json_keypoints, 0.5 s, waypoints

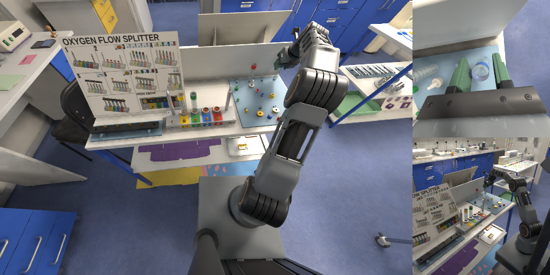R 669 -216 93, 50 5 -87, 10 -100 0, 38. Base. Camera 8 166 495, 52 -1 -86, -1 -100 0
{"arm": {"points": [609.4, -221.9, 197.2, 666.2, -187.2, 93.3, 672.0, -245.0, 93.4]}, "base": [0.0, 0.0, 0.000]}

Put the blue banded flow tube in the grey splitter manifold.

{"arm": {"points": [609.9, -222.3, 197.8, 667.3, -197.7, 93.7, 671.0, -234.5, 93.6]}, "base": [0.2, 0.0, 0.000]}
